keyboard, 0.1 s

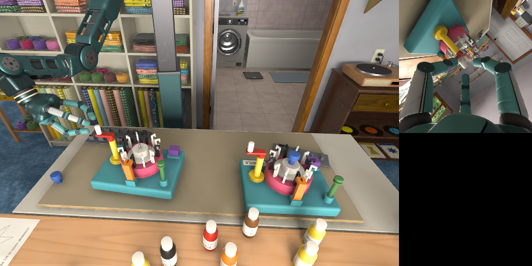R -344 368 547, 90 43 -2, 43 -88 20, 35, tips 0 -26 152, 22 13 152, -22 13 153. Base. Camera 559, 0 59 80, 100 0 0

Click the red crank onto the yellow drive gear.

> d1 r3 k2 q2 j4
